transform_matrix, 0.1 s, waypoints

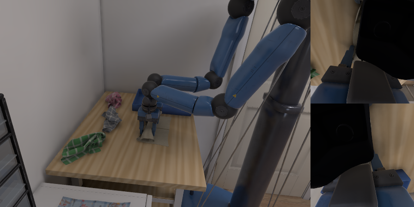R 455 -120 17, -1 1 -100, 98 -18 -1, 47. L 477 -5 18, 0 0 -100, -98 17 0, 49. Base. Camera 480 828 583, -3 -90 -44, -100 0 6
right matrix: 0.177 0.984 -0.005 0.455 0.984 -0.177 0.006 -0.120 0.005 -0.006 -1.000 0.017; gripper: 0.047
left matrix: -0.174 -0.985 0.001 0.477 -0.985 0.174 0.005 -0.005 -0.005 0.000 -1.000 0.018; gripper: 0.049
base: 0.000 0.000 0.000

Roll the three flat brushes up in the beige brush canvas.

right matrix: 0.178 0.984 -0.005 0.456 0.984 -0.177 0.006 -0.120 0.005 -0.006 -1.000 0.016; gripper: 0.042
left matrix: -0.178 -0.984 0.000 0.477 -0.984 0.178 0.002 -0.005 -0.002 0.001 -1.000 0.017; gripper: 0.045
